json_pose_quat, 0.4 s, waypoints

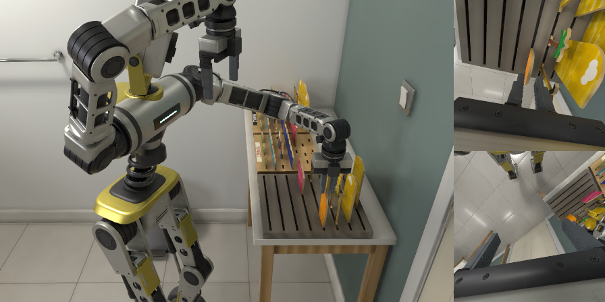R 279 1 558, 0 0 -100, 0 100 0, 110. L 508 252 159, 0 0 -100, 88 48 0, 19. Base. Camera 711 -759 927, -41 74 -54, 88 48 -1
{"right": {"position": [0.279, 0.001, 0.558], "rotation": [0.000, 0.000, 1.000, 0.000], "gripper": 0.110}, "left": {"position": [0.508, 0.252, 0.159], "rotation": [0.001, -0.511, -0.860, 0.001], "gripper": 0.019}, "base": [0.000, 0.000, 0.000]}

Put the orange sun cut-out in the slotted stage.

{"left": {"position": [0.506, 0.254, 0.112], "rotation": [0.001, -0.515, -0.857, 0.000]}}
